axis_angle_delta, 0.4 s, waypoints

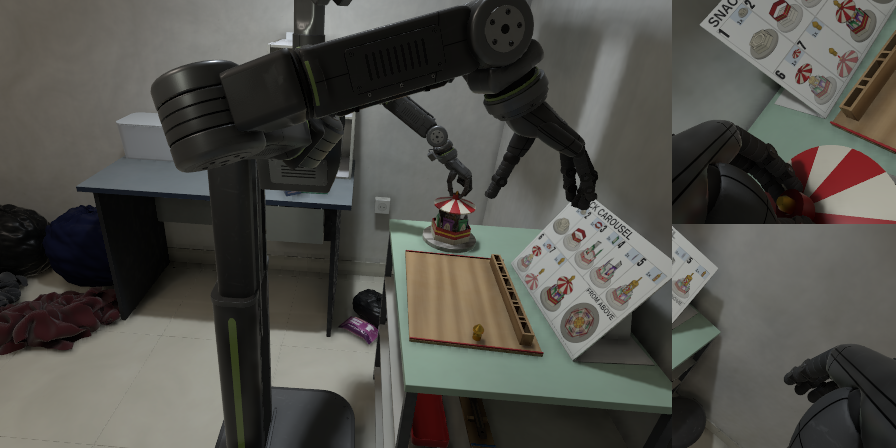R 370 -431 522, 0 0 -100, 100 0 0, 81, tips 13 -10 103, 18 89 104, 3 90 105, -11 90 102, -24 88 86. L 510 404 173, -1 -2 -100, -93 37 0, 16, tips 14 -23 104, 20 -51 105, 5 -52 105, -9 -36 47, -18 -35 42. Base. Camera 139 -934 720, -1 89 -45, 100 4 5

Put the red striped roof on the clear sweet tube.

right position: 0.0 0.0 0.0
left position: 0.0 0.0 -0.2; rotation: 0.35 -0.84 0.41 0.1; gripper: 0.1; thumb: 0.0 -1.5 -0.4; index: -0.1 0.7 -0.2; middle: 0.0 0.6 -0.2; ring: 0.0 0.0 0.0; little: 0.0 0.0 0.0
base: 0.0 0.0 0.0
